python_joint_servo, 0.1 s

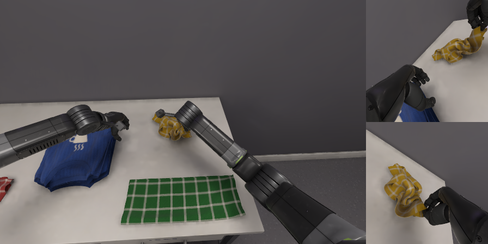R joints 45 6 -46 77 4 -83 54, 586 -48 928, 4 -1 -100, 98 -20 4, 0, tips 16 45 121, 21 57 125, 4 55 123, -13 53 122, -27 55 109. L joints 70 51 -86 95 49 -45 43, 558 228 952, 8 -2 -100, -96 26 -8, 45, tips 15 -17 124, 21 -77 126, 4 -77 126, -12 -77 122, -28 -79 109. Torso joints 389. Base. Head -3 45. Camera 75 -2 1484, 71 -4 -71, -5 -100 0
right.servo_j([0.793, 0.102, -0.804, 1.351, 0.064, -1.445, 0.941])
right.gripper.move(0.000)
right.move_thumb(0.016, 0.045, 0.121)
right.move_index(0.021, 0.057, 0.125)
right.move_middle(0.004, 0.055, 0.123)
right.move_ring(-0.013, 0.053, 0.122)
right.move_little(-0.027, 0.055, 0.109)
left.servo_j([1.222, 0.895, -1.494, 1.660, 0.850, -0.793, 0.753])
left.gripper.move(0.045)
left.move_thumb(0.015, -0.017, 0.124)
left.move_index(0.021, -0.077, 0.126)
left.move_middle(0.004, -0.077, 0.126)
left.move_ring(-0.012, -0.077, 0.122)
left.move_little(-0.028, -0.079, 0.109)
torso.move(0.389)
base.move(0.000, 0.000, 0.000)
head.move(-0.051, 0.780)

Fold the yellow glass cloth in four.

right.servo_j([0.809, 0.151, -0.803, 1.479, 0.097, -1.454, 0.872])
right.move_thumb(0.017, 0.052, 0.118)
right.move_index(0.021, 0.049, 0.122)
left.move_index(0.021, -0.076, 0.126)
left.move_ring(-0.012, -0.078, 0.122)
left.move_little(-0.028, -0.078, 0.109)
